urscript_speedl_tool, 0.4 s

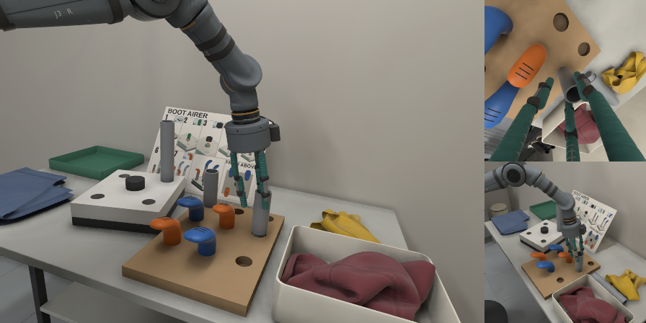R 61 307 667, 21 98 4, 38 -12 92, 49. Base. Camera 430, 2 30 95, 100 -8 0

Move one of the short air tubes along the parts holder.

speedl(in_tool([0.054, 0.071, -0.072, -0.05, 0.02, -0.30]), a=5)
rq_move(175)
set_base([0.000, 0.000, 0.000])
